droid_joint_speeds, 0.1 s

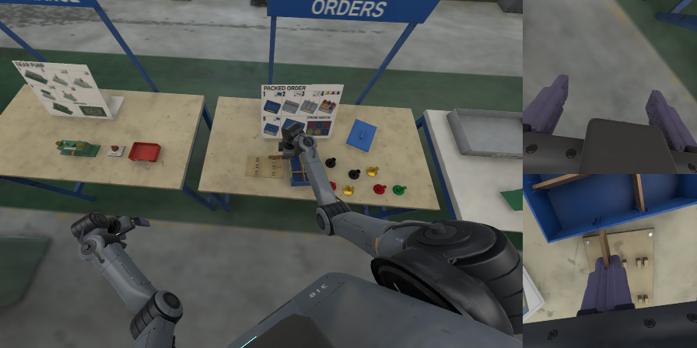R joints 14 3 17 80 -25 -94 -50, 497 -345 121, 0 0 -100, -85 53 0, 3. L joints 21 7 21 71 -14 -93 -8, 528 418 135, 0 0 -100, 0 -100 0, 94. Torso joints 638. Base. Camera 208 -29 925, 31 -18 -93, -51 -86 0

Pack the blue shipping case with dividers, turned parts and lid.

[-0.07, 0.07, 0.59, 0.07, -0.29, -0.03, -0.47, 1.00, 0.00, 0.00, 0.00, 0.00, 0.00, 0.00, 0.00, 0.00, 0.000, 0.000, 0.000, 0.00]
